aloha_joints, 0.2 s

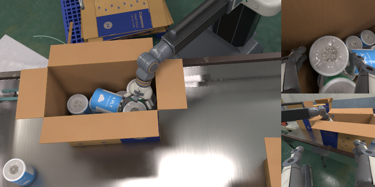R joints 32 96 192 67 -103 3, 644 -282 467, 31 86 -40, 93 -36 -4, 126, tips 0 -75 146, 12 74 147, -12 74 147. L joints -6 88 274 -13 -58 120, 868 127 270, 52 13 -84, 32 -95 5, 117, tips 0 69 145, 12 -65 147, -12 -66 146. Torso joints 708. Camera 1153 542 1580, -25 -32 -91, -67 73 -7
[-0.109, 1.542, 0.274, -0.224, -1.018, 2.086, 0.93, 0.000, 0.069, 0.145, 0.012, -0.065, 0.147, -0.012, -0.066, 0.146, 0.557, 1.682, 0.192, 1.173, -1.806, 0.057, 1.00, 0.000, -0.075, 0.146, 0.012, 0.074, 0.147, -0.012, 0.074, 0.147, 0.708]

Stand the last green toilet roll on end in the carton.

[-0.108, 1.544, 0.274, -0.223, -1.020, 2.085, 0.92, 0.000, 0.068, 0.146, 0.012, -0.066, 0.147, -0.012, -0.066, 0.146, 0.557, 1.682, 0.192, 1.173, -1.806, 0.057, 1.00, 0.000, -0.075, 0.146, 0.012, 0.074, 0.147, -0.012, 0.074, 0.147, 0.708]
